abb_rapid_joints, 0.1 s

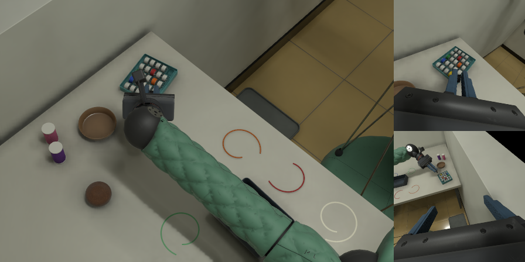R joints 0 37 44 141 -106 102 -10, 496 -498 308, 70 30 -65, 45 -89 8, 110. L joints 59 21 -68 81 106 -61 119, 814 -148 72, -19 -80 -57, -97 23 0, 11. Torso joints 682. Camera 924 560 1135, -16 -47 -87, -97 22 5
T_ROB_R: MoveAbsJ [-0.5,36.6,44.3,141.5,-105.8,102.2,-10.1], vmax, fine, tool0;
T_ROB_R: g_MoveTo 110.0;
T_ROB_L: MoveAbsJ [59.4,20.7,-68.1,80.7,106.1,-61.0,118.8], vmax, fine, tool0;
T_ROB_L: g_MoveTo 10.9;
Set_torso [681.7];

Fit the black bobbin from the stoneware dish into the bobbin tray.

T_ROB_R: MoveAbsJ [-0.5,36.5,44.3,141.5,-105.8,102.2,-10.2], vmax, fine, tool0;
T_ROB_L: MoveAbsJ [60.5,17.1,-69.2,77.6,109.5,-67.2,112.2], vmax, fine, tool0;
T_ROB_L: g_MoveTo 8.6;
